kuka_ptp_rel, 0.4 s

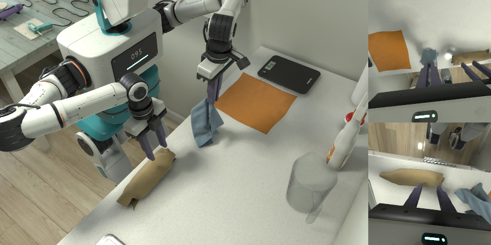R joints 123 49 -106 127 -73 79 -107, 368 -161 1005, 13 7 -99, -4 100 7, 49. L joints 119 12 -91 76 -60 104 -111, 436 35 1120, -8 2 -100, 4 -100 -3, 8. Torso joints 339. Base. Camera 864 -595 1837, -44 51 -74, 77 64 -3

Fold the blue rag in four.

R: PTP_REL {A1 0.01, A2 -0.09, A3 0.04, A4 -0.08, A5 0.05, A6 0.04, A7 0.01}
L: PTP_REL {A1 8.80, A2 1.29, A3 -1.25, A4 0.02, A5 6.19, A6 1.07, A7 -0.28}
L: GRIP(5.9)
